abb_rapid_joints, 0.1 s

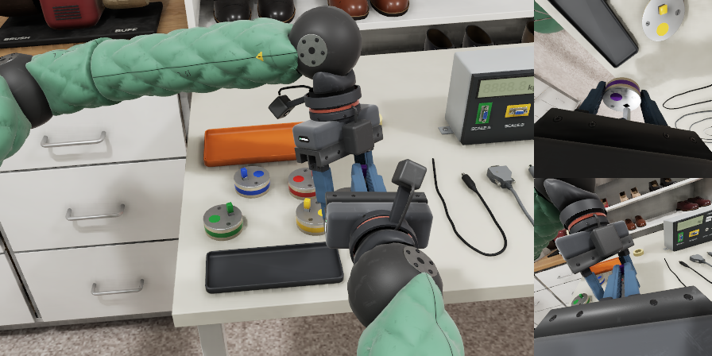R joints 92 -10 -95 82 -146 -2 -118, 616 600 158, -6 100 -8, 100 5 -5, 7. L joints -32 87 46 111 -75 90 -25, 599 604 109, 15 -29 -95, 73 68 -9, 59. Torso joints 438. Camera 552 14 585, -8 80 -59, 100 6 -5
T_ROB_R: MoveAbsJ [92.2,-10.0,-95.0,81.6,-146.2,-2.1,-118.4], vmax, fine, tool0;
T_ROB_R: g_MoveTo 6.8;
T_ROB_L: MoveAbsJ [-32.3,87.0,46.4,111.3,-75.1,89.6,-25.3], vmax, fine, tool0;
T_ROB_L: g_MoveTo 59.2;
Set_torso [437.8];

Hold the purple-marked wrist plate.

T_ROB_R: MoveAbsJ [92.2,-10.0,-95.1,81.6,-146.2,-2.2,-118.4], vmax, fine, tool0;
T_ROB_R: g_MoveTo 0.1;
T_ROB_L: g_MoveTo 49.3;
